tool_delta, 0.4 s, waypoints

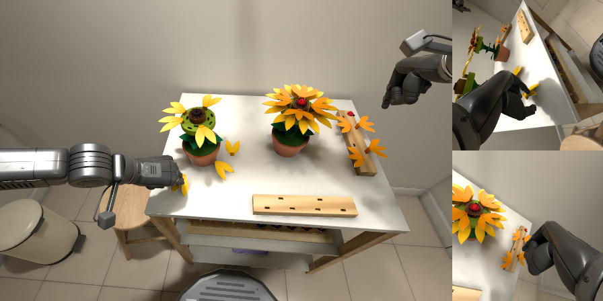R 357 310 367, 0 100 0, 15 0 99, 0, tips 21 44 80, 17 48 125, 6 43 74, -10 40 66, -22 39 60. L -158 519 282, -5 95 32, -99 0 -15, 17, tips 15 -25 124, 15 -69 126, 6 -44 74, -10 -40 66, -21 -39 60. Base. Head 5 49. Camera 1359, 0 79 61, 100 0 0

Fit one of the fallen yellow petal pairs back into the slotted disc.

R500500500t500500500i499500500m500500500r500500500l500500500 L478487497502498514497t500498500i500502500m501500500r500500499l500501500 B500500500
